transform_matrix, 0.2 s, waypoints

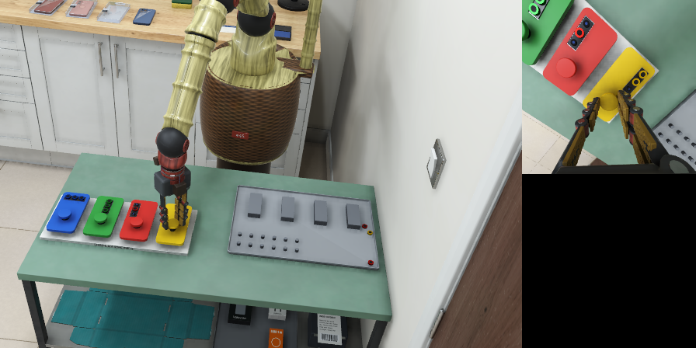R 685 -116 76, 0 0 -100, -73 68 0, 36. Base. Camera 1853 208 1220, -78 -6 -62, -14 99 9
matrix: -0.685 -0.729 -0.001 0.685 -0.729 0.685 -0.003 -0.116 0.002 -0.001 -1.000 0.076; gripper: 0.036
base: 0.000 0.000 0.000

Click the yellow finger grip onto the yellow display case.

matrix: -0.684 -0.730 0.005 0.687 -0.730 0.684 -0.005 -0.115 0.000 -0.007 -1.000 0.068; gripper: 0.027
base: 0.001 -0.001 0.000
